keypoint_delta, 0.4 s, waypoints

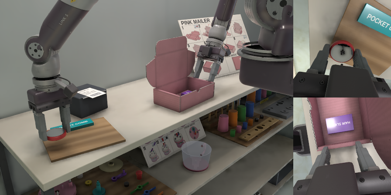R 220 336 1090, -32 89 -31, -70 0 72, 60. L -253 347 674, -1 100 0, 73 1 69, 56. Base. Camera 404, -1 36 93, 100 3 0

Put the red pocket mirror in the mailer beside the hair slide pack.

R499506498505501499499501506 L618469589498500496504501502 B500500500
